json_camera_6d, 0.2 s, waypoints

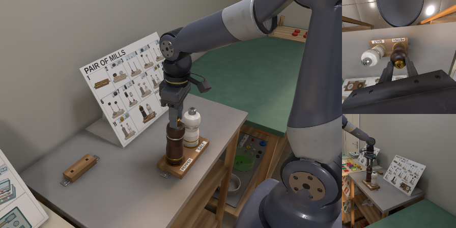R 15 15 785, 0 82 58, -35 54 -76, 35. Base. Camera 648, 1 -82 -58
{"arm": {"position": [0.015, 0.015, 0.785], "rotation": [0.936, 0.207, -0.285, -0.352, 0.540, -0.765], "gripper": 0.035}, "base": [0.000, 0.000, 0.000]}

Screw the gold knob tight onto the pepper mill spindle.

{"arm": {"position": [0.015, 0.016, 0.784], "rotation": [0.994, -0.061, 0.092, 0.111, 0.575, -0.811], "gripper": 0.035}, "base": [0.000, 0.000, 0.000]}
